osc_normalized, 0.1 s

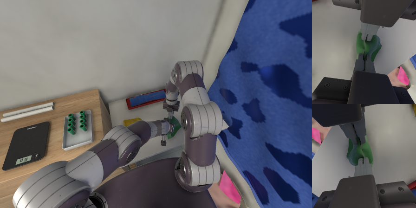R 417 -279 99, -21 3 -98, 61 78 -10, 2. L 363 -239 92, 38 -42 -82, -63 -77 10, 7. Base. Head -20 52. Camera 13 -28 828, 58 -21 -79, -34 -94 0

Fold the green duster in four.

[0.024, 0.033, -0.032, -0.010, 0.007, 0.001, 1.00, 0.025, 0.033, -0.031, -0.011, 0.015, 0.000, 0.92, 0.000, 0.000, 0.000, 0.000, 0.000]
